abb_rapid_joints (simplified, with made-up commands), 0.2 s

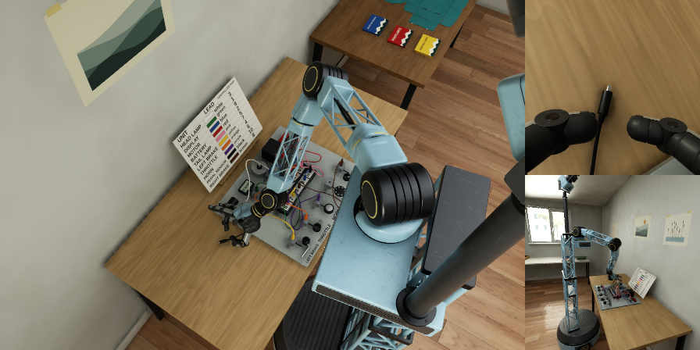R joints 56 100 26 108 -36 -28 7, 556 -31 47, 52 41 -75, 76 -61 20, 24, tips 0 -24 158, 30 124 157, 0 23 160, -30 124 157. Torso joints 941. Base. Camera 168 583 1657, 19 -49 -85, -93 -38 0
MoveAbsJ [56.4,99.7,25.5,108.3,-36.4,-27.7,7.1], v10, fine, tool0;
g_MoveTo 23.6;
Set_thumb [0.0,-24.3,158.0];
Set_index [30.3,124.4,157.0];
Set_middle [0.0,22.6,160.0];
Set_ring [-30.3,124.5,156.7];
Set_torso [940.8];
Set_base [0.0,0.0,0.0];

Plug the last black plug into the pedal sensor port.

MoveAbsJ [54.3,101.9,25.8,105.3,-35.4,-27.4,7.4], v150, fine, tool0;
g_MoveTo 23.2;
Set_thumb [0.0,-24.8,158.2];
Set_index [30.3,124.2,157.5];
Set_middle [0.0,22.9,160.3];
Set_ring [-30.3,124.1,157.0];
